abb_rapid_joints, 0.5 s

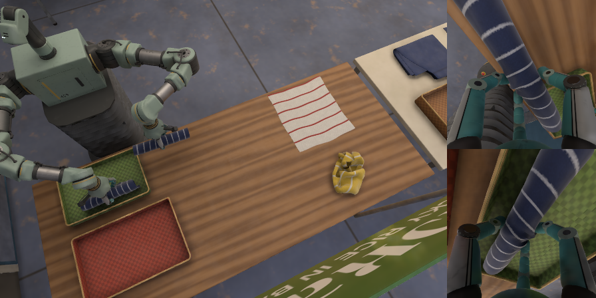R joints 103 9 -117 78 132 -81 -94, 551 -28 42, 0 0 -100, -100 -1 0, 46, tips 0 -38 148, 20 19 144, -19 19 145. L joints 105 55 -95 115 -118 111 24, 445 275 136, 3 0 -100, 100 0 3, 45, tips 0 39 148, 19 -18 145, -19 -18 144. Torso joints 257. Base. Camera 992 339 1203, -34 16 -93, 41 91 1
T_ROB_R: MoveAbsJ [103.4,9.1,-117.5,78.4,132.0,-81.4,-94.5], vmax, fine, tool0;
T_ROB_R: g_MoveTo 46.5;
T_ROB_R: Set_thumb [0.0,-38.2,147.6];
T_ROB_R: Set_index [20.3,19.3,144.5];
T_ROB_R: Set_middle [-19.3,19.5,144.6];
T_ROB_L: MoveAbsJ [104.7,55.0,-95.4,115.3,-117.8,111.4,23.9], vmax, fine, tool0;
T_ROB_L: g_MoveTo 44.8;
T_ROB_L: Set_thumb [0.0,39.4,147.5];
T_ROB_L: Set_index [18.8,-17.7,144.8];
T_ROB_L: Set_middle [-18.6,-18.1,144.3];
Set_torso [256.6];
Set_base [0.0,0.0,0.0];

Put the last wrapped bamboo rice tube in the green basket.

T_ROB_R: MoveAbsJ [102.9,9.1,-117.7,78.8,131.2,-80.7,-93.7], vmax, fine, tool0;
T_ROB_R: g_MoveTo 31.7;
T_ROB_R: Set_thumb [0.0,-17.3,141.5];
T_ROB_R: Set_index [13.2,7.6,140.6];
T_ROB_R: Set_middle [-12.6,7.4,140.7];
T_ROB_L: MoveAbsJ [104.8,55.0,-95.4,115.4,-117.8,111.5,23.9], vmax, fine, tool0;
T_ROB_L: g_MoveTo 30.1;
T_ROB_L: Set_thumb [0.0,19.3,141.5];
T_ROB_L: Set_index [11.4,-6.6,140.4];
T_ROB_L: Set_middle [-10.6,-6.0,139.7];
Set_base [0.0,-0.2,0.0];
